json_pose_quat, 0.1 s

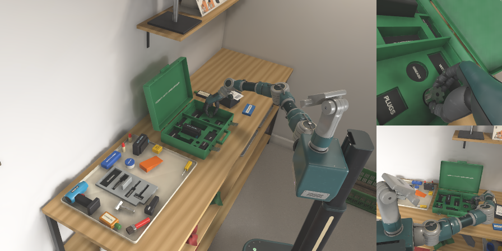R 508 -617 39, -1 7 -100, 98 21 1, 22, tips 15 28 124, 24 66 126, 6 64 125, -10 42 56, -22 42 51. Base. Camera 491 1090 1284, 7 -78 -62, -99 -14 7
{"arm": {"position": [0.508, -0.617, 0.039], "rotation": [0.026, -0.627, -0.778, -0.025], "gripper": 0.022, "thumb": [0.015, 0.028, 0.124], "index": [0.024, 0.066, 0.126], "middle": [0.006, 0.064, 0.125], "ring": [-0.010, 0.042, 0.056], "little": [-0.022, 0.042, 0.051]}, "base": [0.000, 0.000, 0.000]}

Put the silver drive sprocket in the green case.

{"arm": {"position": [0.507, -0.617, 0.031], "rotation": [0.025, -0.627, -0.778, -0.025], "gripper": 0.007, "thumb": [0.019, 0.056, 0.113], "index": [0.022, 0.050, 0.121], "middle": [0.005, 0.052, 0.120], "ring": [-0.010, 0.041, 0.057]}}
